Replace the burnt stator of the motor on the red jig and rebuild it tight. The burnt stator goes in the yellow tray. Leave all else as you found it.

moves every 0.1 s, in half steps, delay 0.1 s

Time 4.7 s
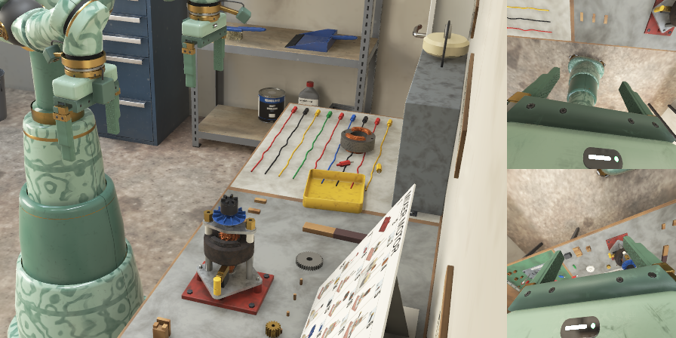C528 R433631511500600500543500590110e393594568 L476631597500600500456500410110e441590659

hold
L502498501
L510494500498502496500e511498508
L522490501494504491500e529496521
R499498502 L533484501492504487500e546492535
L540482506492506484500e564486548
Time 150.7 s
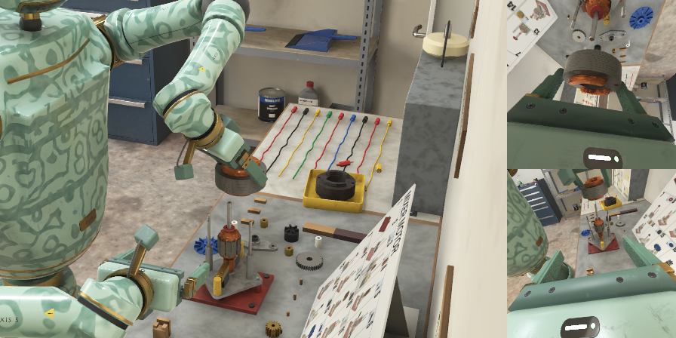C528 R471658466526530592596500473110e386630410 L497651526545578544431500572094e488586571

L478508462500498500500
L489528480
L496538492
L498542499
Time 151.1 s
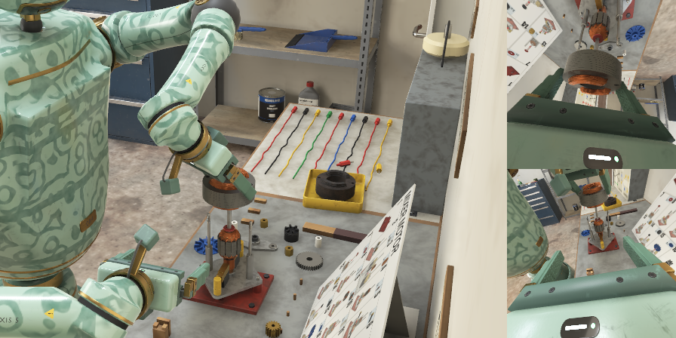C528 R471658466526530592596500473110e385631410 L493654518545578544430500571094e484588562

L499536502
L499526502
L497514500
hold
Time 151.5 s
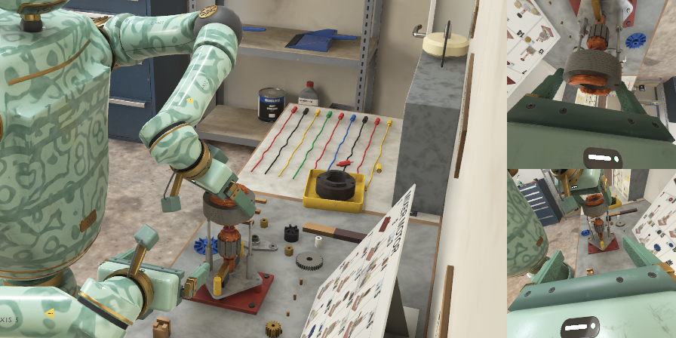C528 R471658466526530592596500473110e385630410 L493662518545578544430500571094e485594560

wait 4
L502496501501500498500
L502498501
L499504502
L497508500
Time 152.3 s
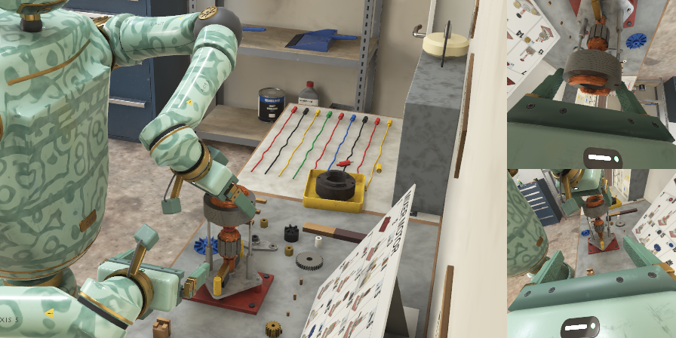C528 R471658466526530592596500473110e385630410 L494662518545577545430500571094e485595560

L497508500
L500508500
L500508500
L499508502
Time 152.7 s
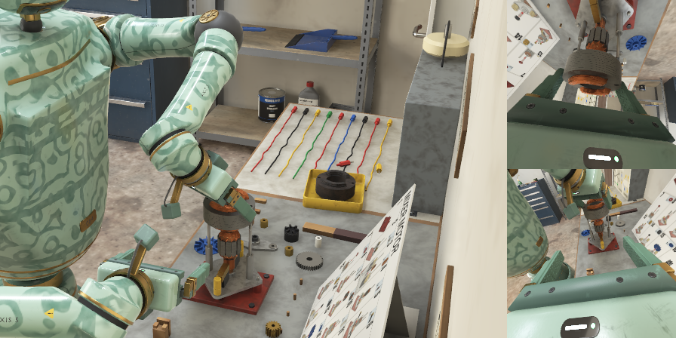C528 R471658466526530592596500473110e385630410 L494664518545577545430500571094e486596560

L497508500
L497508500
L498506499
L499506502
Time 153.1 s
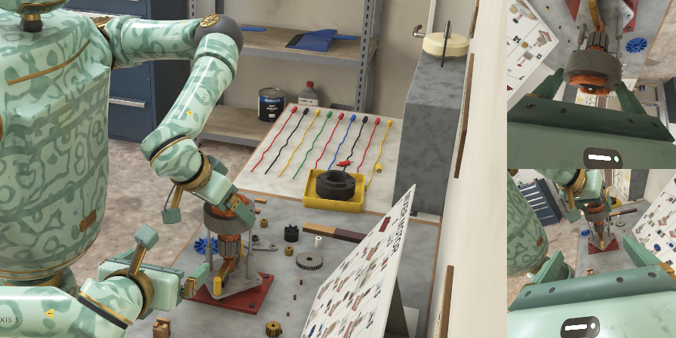C528 R471658466526530592596500473110e385630410 L494667518545577545430500571094e486598559

L499508502
L499508502
L500508500
L498508499
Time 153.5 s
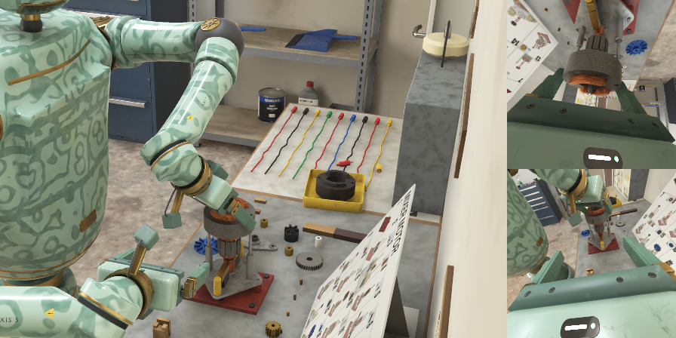C528 R471658466526530592596500473110e385630410 L494669518545577545430500571094e486600559

L497508500
L499508502e503514500
L499508502
L500508500
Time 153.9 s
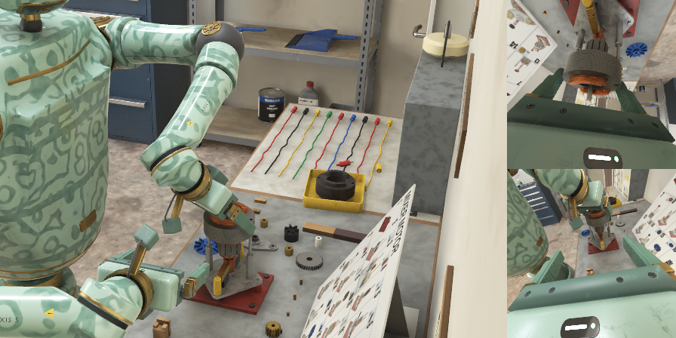C528 R471658466526530592596500473110e385630410 L494671518545577545430500571094e486602559

L500508500
L497508500
L497508500
L499508502
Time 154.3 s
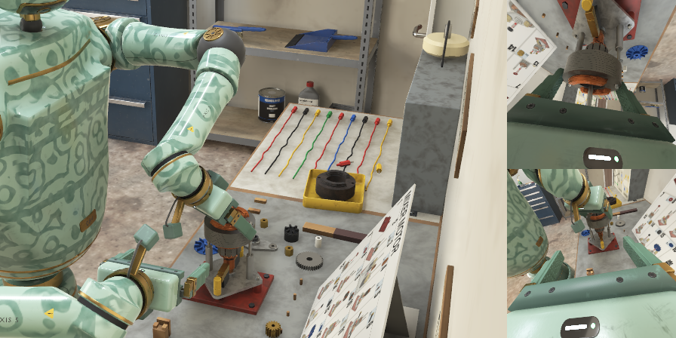C528 R471658466526530592596500473110e386630410 L494674518545577545430500571094e487604559

L499508502
L500508500
L498506499
L497506500
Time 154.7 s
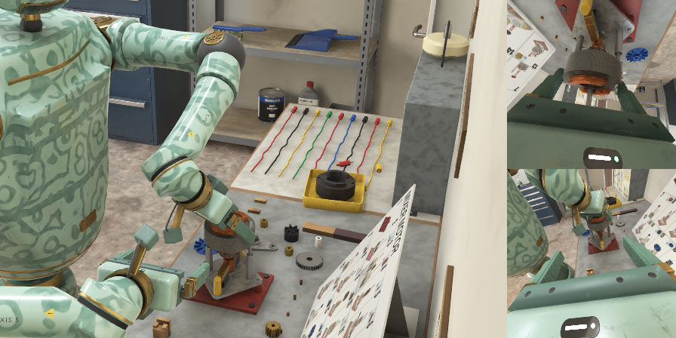C528 R471658466526530592596500473110e386630410 L494676518545577545430500571094e487606559

L497508500
L499508502
L500508500
L500508500
